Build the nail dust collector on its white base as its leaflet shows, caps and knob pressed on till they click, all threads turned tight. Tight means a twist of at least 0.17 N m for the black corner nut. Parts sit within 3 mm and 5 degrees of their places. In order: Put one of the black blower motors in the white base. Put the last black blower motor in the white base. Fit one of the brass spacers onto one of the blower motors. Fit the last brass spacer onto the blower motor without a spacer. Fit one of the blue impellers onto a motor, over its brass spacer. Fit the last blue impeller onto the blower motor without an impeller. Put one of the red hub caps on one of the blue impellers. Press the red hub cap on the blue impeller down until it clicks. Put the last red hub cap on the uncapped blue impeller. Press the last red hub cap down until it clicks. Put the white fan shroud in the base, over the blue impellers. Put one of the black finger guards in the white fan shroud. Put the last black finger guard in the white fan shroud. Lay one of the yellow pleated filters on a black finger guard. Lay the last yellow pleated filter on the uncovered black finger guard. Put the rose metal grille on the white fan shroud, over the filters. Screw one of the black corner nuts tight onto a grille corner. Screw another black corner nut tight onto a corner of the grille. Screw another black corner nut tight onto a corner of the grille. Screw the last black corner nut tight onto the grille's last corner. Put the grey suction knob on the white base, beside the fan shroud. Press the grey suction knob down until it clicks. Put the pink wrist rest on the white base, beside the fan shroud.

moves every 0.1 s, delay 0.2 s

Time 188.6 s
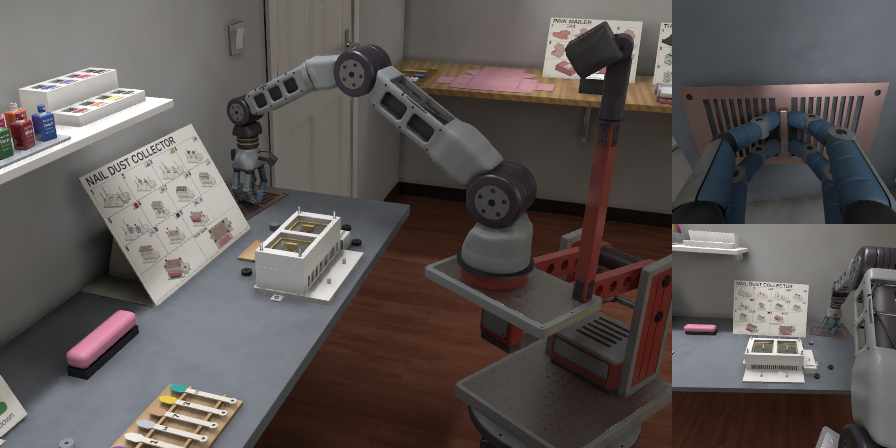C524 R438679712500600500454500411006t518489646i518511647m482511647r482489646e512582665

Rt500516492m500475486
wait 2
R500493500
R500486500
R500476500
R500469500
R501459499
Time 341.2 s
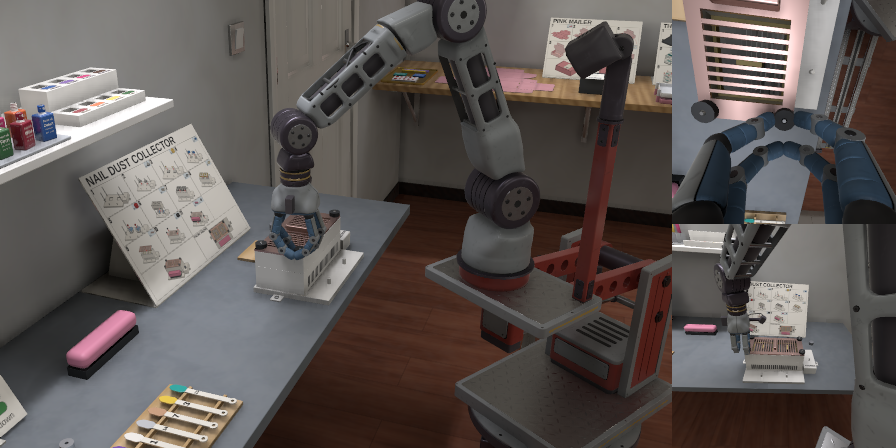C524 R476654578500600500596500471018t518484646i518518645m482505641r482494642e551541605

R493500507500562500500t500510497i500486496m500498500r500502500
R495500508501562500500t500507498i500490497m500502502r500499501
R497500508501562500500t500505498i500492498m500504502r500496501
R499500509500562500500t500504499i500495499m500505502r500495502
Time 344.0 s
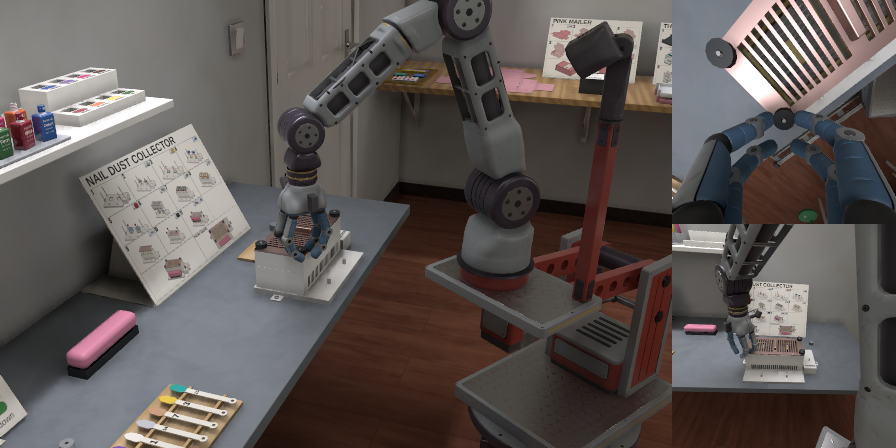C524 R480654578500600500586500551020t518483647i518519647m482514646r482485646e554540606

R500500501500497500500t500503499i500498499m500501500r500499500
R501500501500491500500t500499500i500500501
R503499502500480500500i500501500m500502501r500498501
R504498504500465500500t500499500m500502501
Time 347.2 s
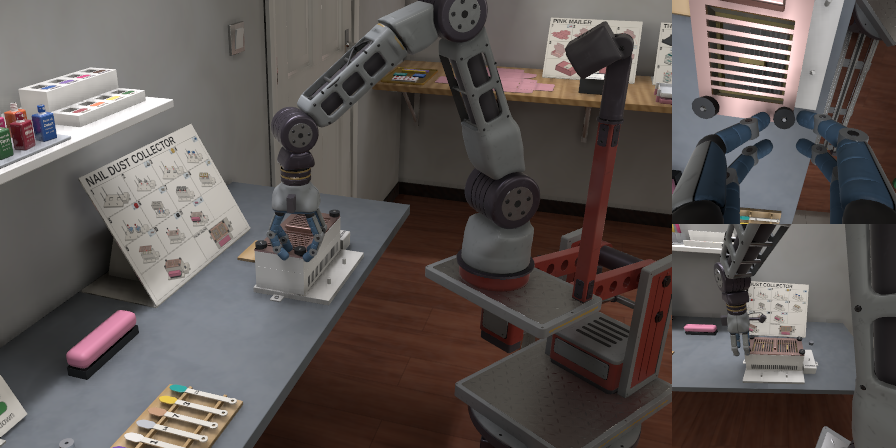C524 R477654578500600500600500492029t518477646i518522647m482522647r482478647e552541605

hold
hold
hold
R500501500500501500500t500503500i500496500m500496500r500504500
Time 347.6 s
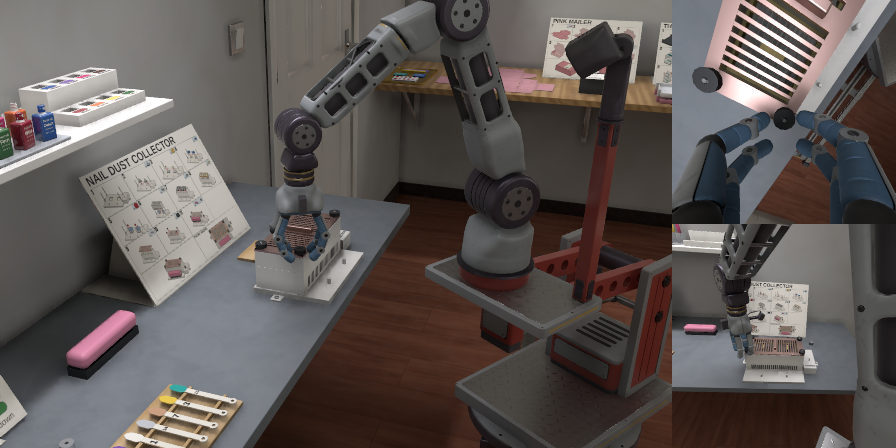C524 R478654578500600500598500518029t518477646i518522647m482522647r482478647e553541605

R499500500500503500500t500504500i500495500m500495500r500505500
R499500500500509500500t500504500
R497500500500516500500i500496499m500496499r500504499
R495500500500529500500t500508497i500485494m500487495r500513495
R493500501500542500500t500512495i500479491m500482492r500518492
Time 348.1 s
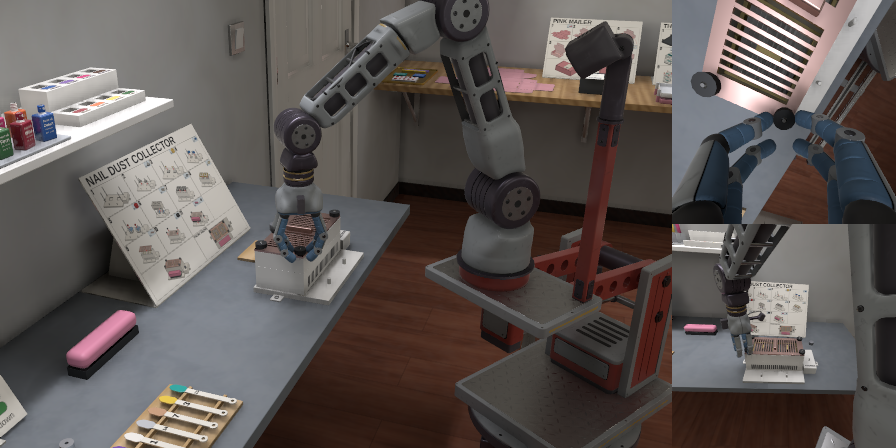C524 R478654578500600500599500510022t518481646i518519647m482518647r482483647e553541605

R492500502500551500500m500485493r500515493
R492499503500555500500t501513495i500478491m500489496r500511496
R492499505500557500500
R493499506501557500500t500512496i500480492m500492497r500508497
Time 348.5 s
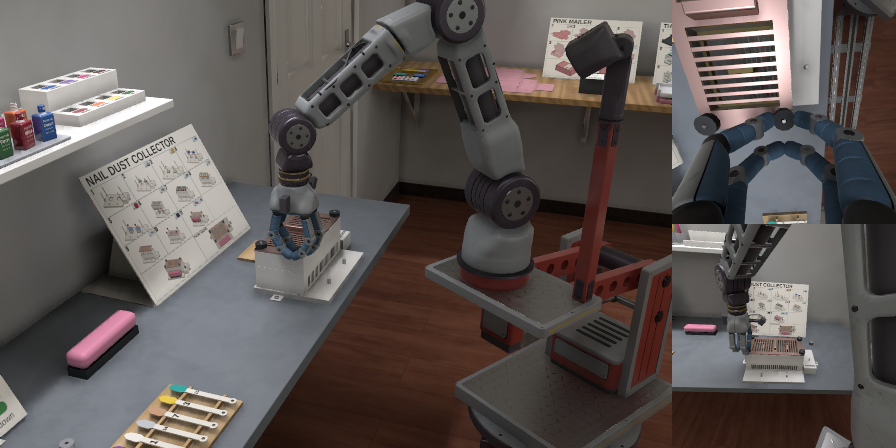C524 R476655578500600500589500454018t518483645i518517646m482506642r482494642e551541605

R495500508501556500500t500510497i500483494m500495498r500505498
R496500508501556500500t500507498i500487496m500499500r500501500
R498499509500557501500t500505498i500490497m500502500r500498500
R500499509500557501500t500503499i500492498m500504501r500496501
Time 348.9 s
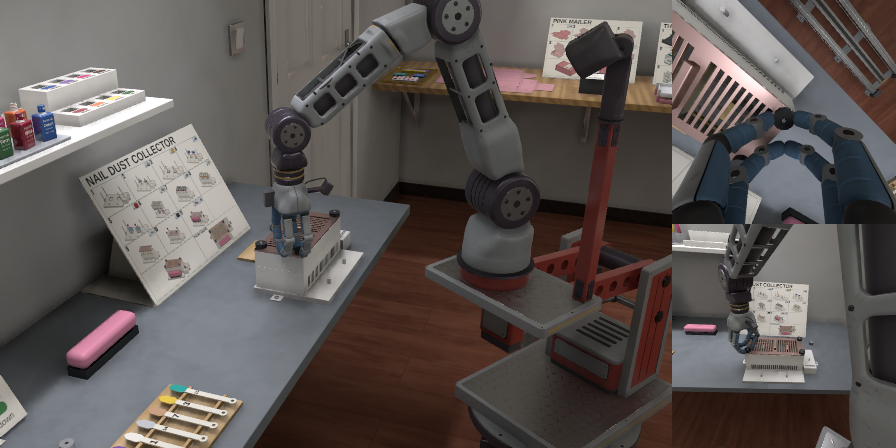C524 R473655581500600500530500405018t518483646i518517646m482506643r482494643e549542606

R502499509500557500500t500503499i500495498m500504501r500495501
R503500508500556500500t500502499i500496499m500505502r500495502
R505500507500556500500
R506500506500555500500t500504498i501494498m500500501r500500501
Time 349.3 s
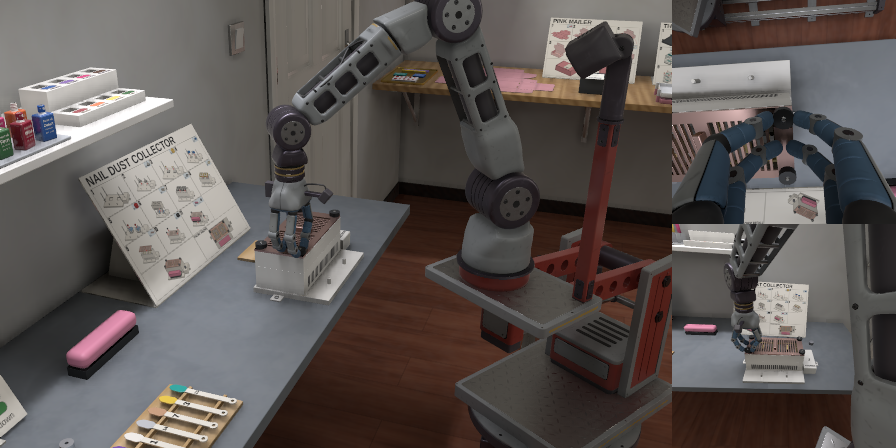C524 R474654584500600500454500411020t519482646i518518647m482510644r482490644e550541607

R505500504500545500500t500507498i501491497m500496499r500505499
R504500502500532500500t500508497i501489496m500494497r500507497
R502500501500517500500i501490497m500495498r500505498
Rt500506498i501492497m500499499r500500499
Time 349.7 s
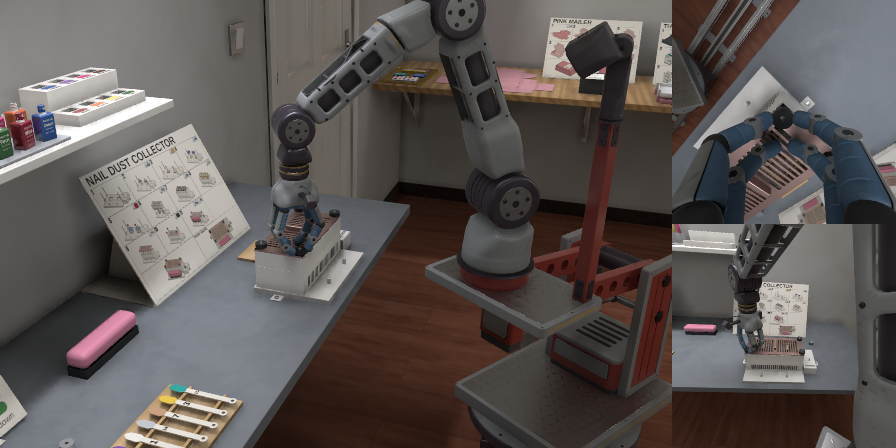C524 R476654586500600500409500459019t518482646i518517646m482510645r482490645e552541608

Rt500505499i501494498m500502501r500498501
Ri501495498r500497501
Ri501495498m500502501
R500500500t500506498i501494498r500499500
Rt500514494i501482493m500489495r500511495
R500500500500501500500t500524488i501469484m500476486r500524486
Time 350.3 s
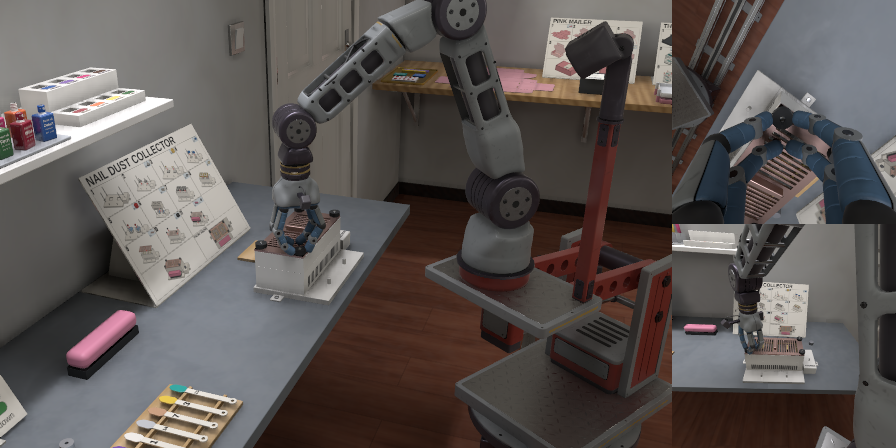C524 R476654587500600500405500468020t518481647i518517646m482509644r482490644e552540608

Rt500529484i501462477m500471481r500529481
R500500500500502500500i501462477
R501499500500505500500t500529485i501462477
R501499500500508500500i501461477
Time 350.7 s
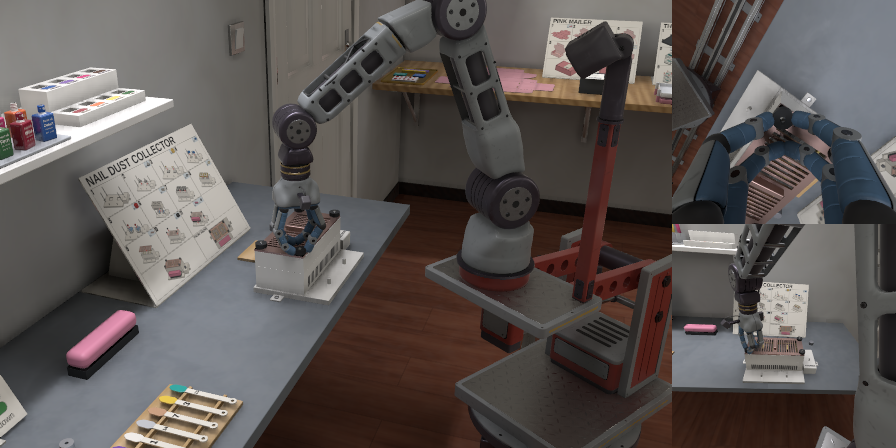C524 R476655587500600500405500469017t518483646i518516646m482505642r482495642e552540608

R502499500500514500500i501461477
R502499501500519500500
R503499501500524500500
R504499500500528500500
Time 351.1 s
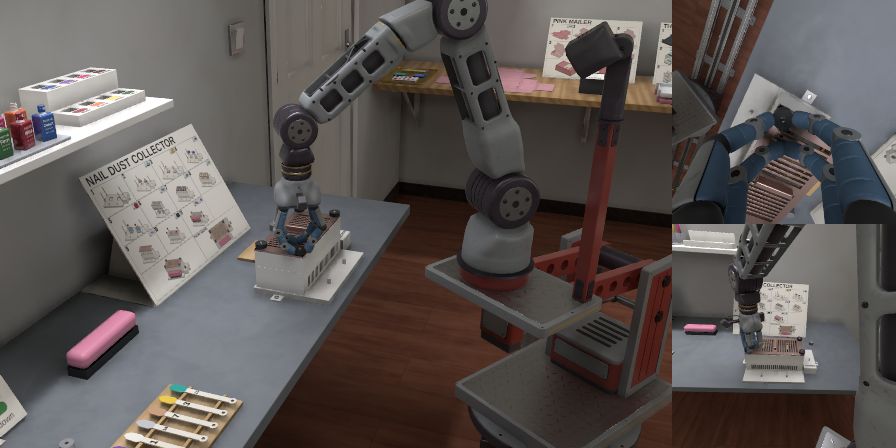C524 R477654587500600500401500483017t518483646i518516646m482505642r482495642e553540608

R504499499500530500500
R504499499500531500500
R504499499500531500500
R504499498500531500500
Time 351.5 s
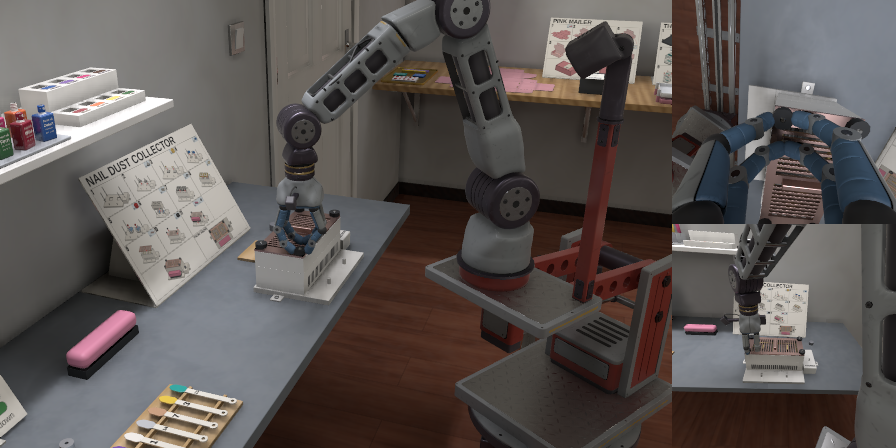C524 R478654587500600500402500521017t518483646i518515646m482505642r482495642e554540609

R504499497500531500500
R503499497500530500500
R503499497500530500500
R503499496500531500500
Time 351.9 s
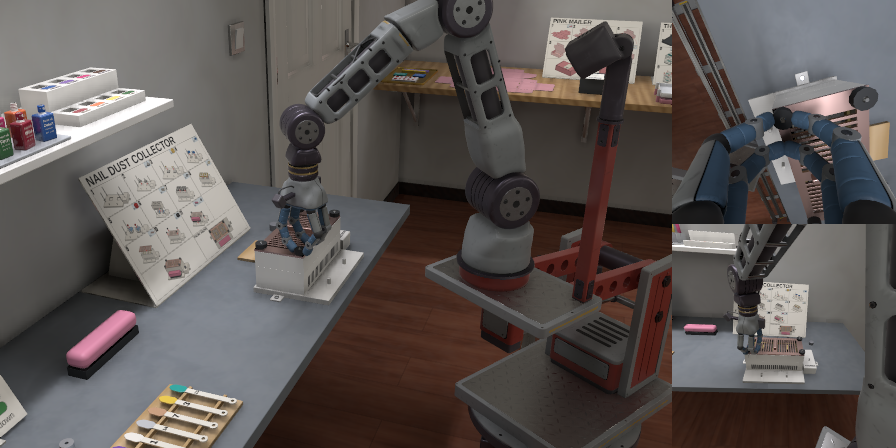C524 R480654586500600500419500559017t518483646i518516646m482505642r482495642e555539609

R502499496500531500500
R502499496500531500500
R501499496500530500500
R501499495500531501500
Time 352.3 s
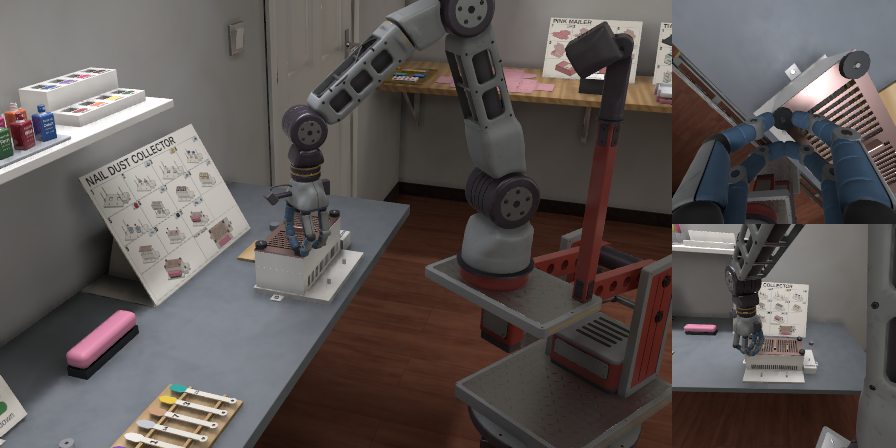C524 R481654585500600500450500587017t518483646i518516646m482505642r482495642e556539608

R500500495500531501500
R500499495500531500500
R499499495500530500500
R499499496500530500500
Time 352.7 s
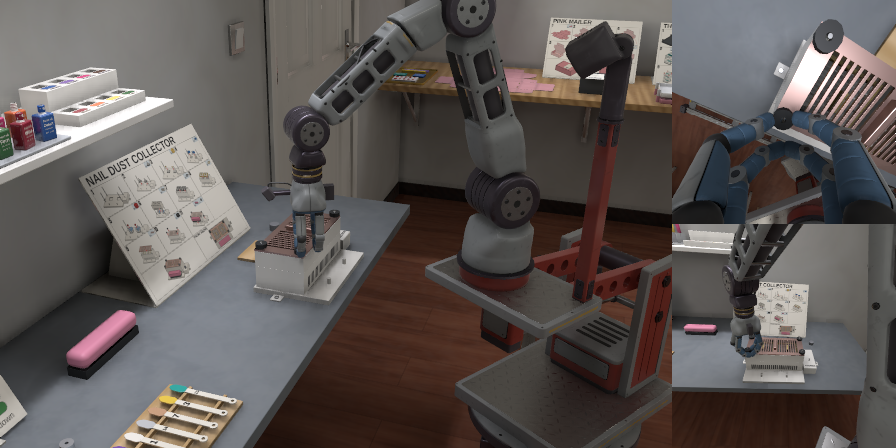C524 R482655583500600500490500599017t517483646i518516646m482505642r482495642e556539608

R499499496500531501500
R498499496500531500500
R498499496500525500500
R498500498500517500500
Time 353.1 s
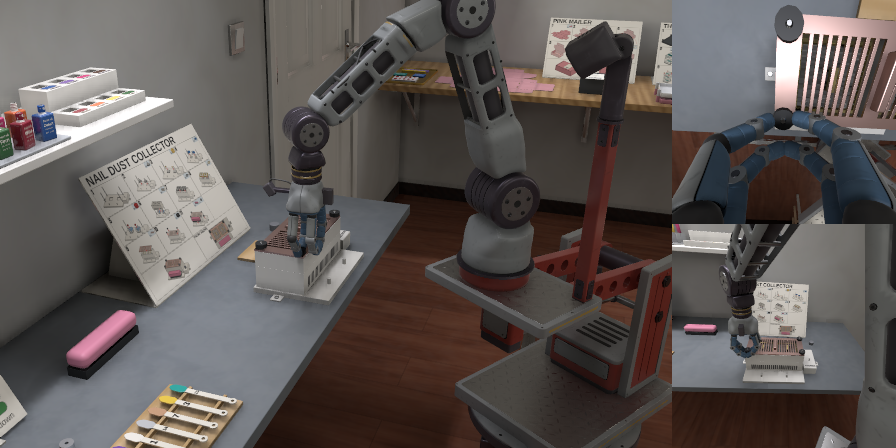C524 R482654581500600500531500595017t517484646i518516646m482505642r482495642e556539607

R500500501500496500500
hold
hold
hold
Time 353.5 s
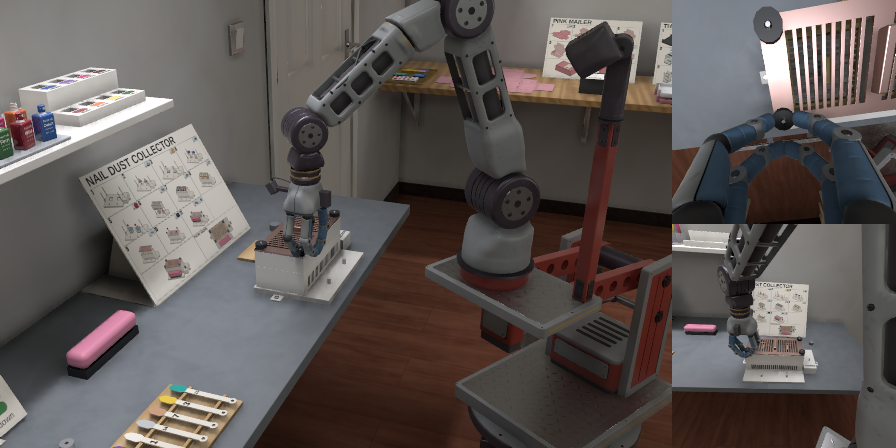C524 R482655581501600500540499591017t517484646i518516646m482505642r482495642e555540607

hold
R500500500500504500500
R499500499500508500500
R499500499500509500500
R499500499500507500500
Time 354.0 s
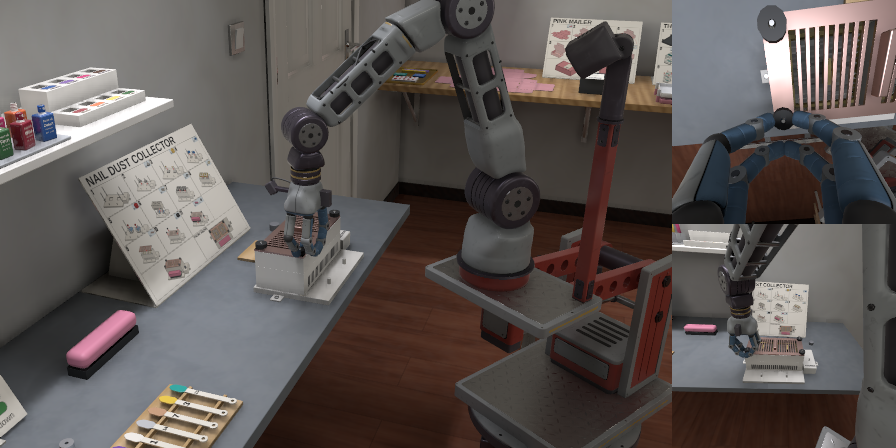C524 R482655580501600500542499591017t517484646i518516646m482505642r482495642e555540607

hold
R500500500
hold
hold
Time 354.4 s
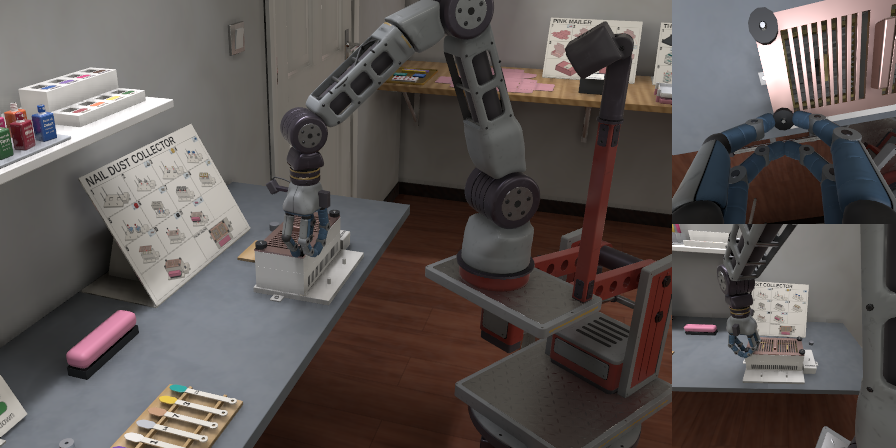C524 R482655580501600500548499587017t516484646i518516646m482505642r482495642e555540607

Rt501515494i500478491m500485493r500514493
Rt500501500i500499500m500499500r500501500
Rt500499500i500501500m500501500r500499500
hold
Rt500500499m500500499r500500499
Rt500500499i500500499m500500499
Rt501496499i500504499m500504500r500496500
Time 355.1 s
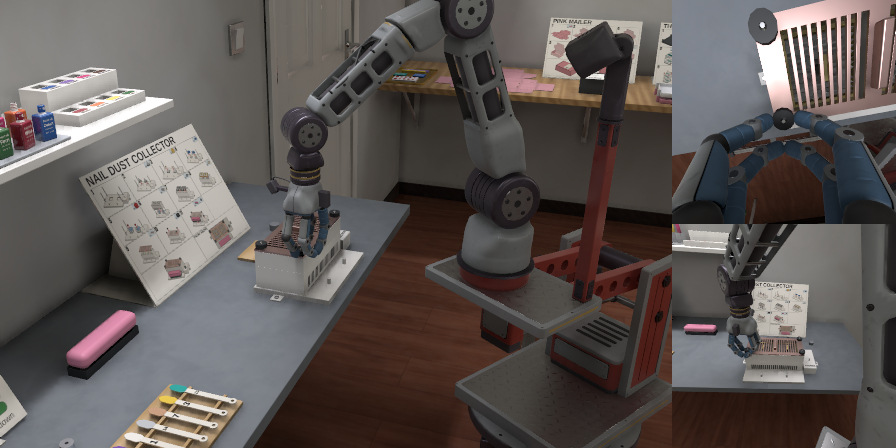C524 R481654580501600500549499587022t516481646i518519647m482507643r482493642e555540607

Rt502493500i500507499m500512502r500488502
Rt502493501i500506500m500513503r500487503
Rt501498501i500502500m500511503r500489503
Rr500493502
Rt500502500m500504501
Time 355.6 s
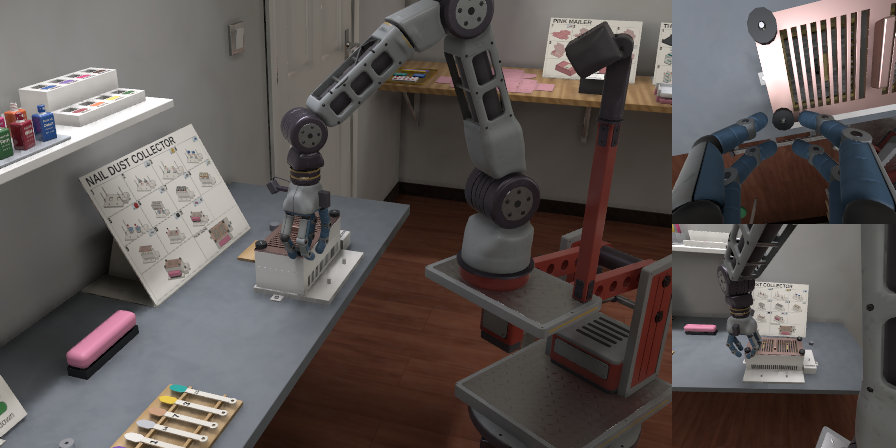C524 R482655580501600500549499587035t518474646i518525646m482519645r482482644e555540607

Rr500498501
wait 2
R499492503500499500500r500499500
R498484508500498500500
R495479523500494500500
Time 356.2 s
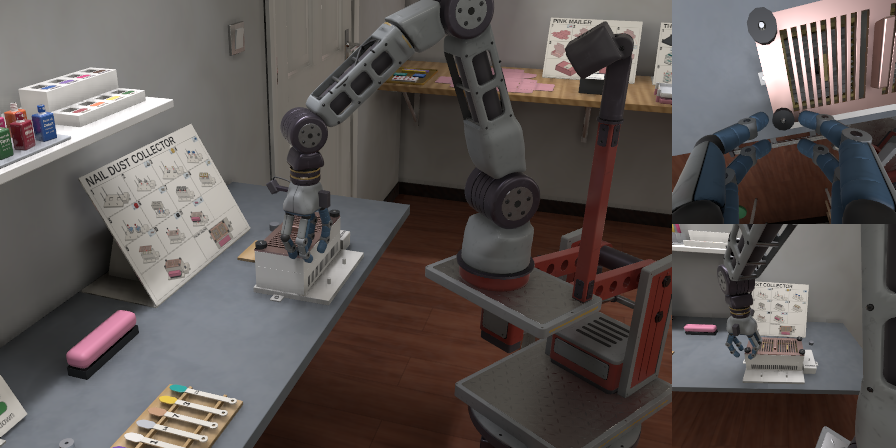C524 R482655580501600500549499587033t518476646i518524646m482523646r482477646e555540607

R491481539500490500500
R488482554500487500500
R486486562500485500500
R486489566500484500500
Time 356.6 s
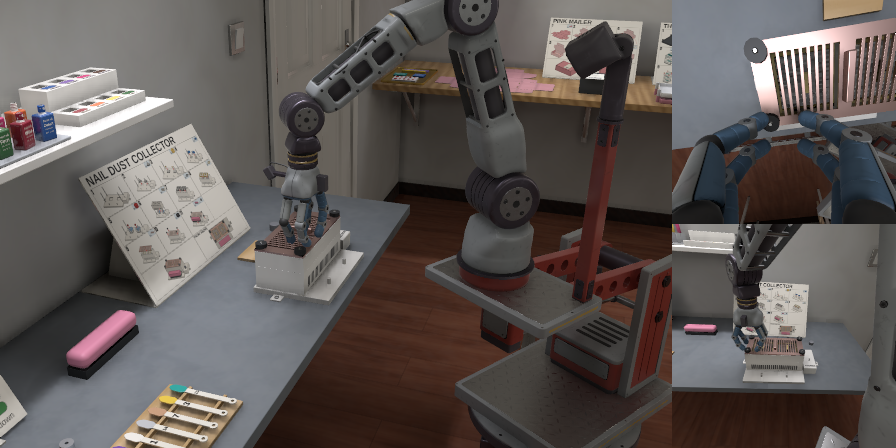C524 R480648589500600500542500591033t518476646i518524646m482524646r482476646e558538610

R485493566500483500500
R485496566501483501500
R485501566501483501500
R486505566501483500500
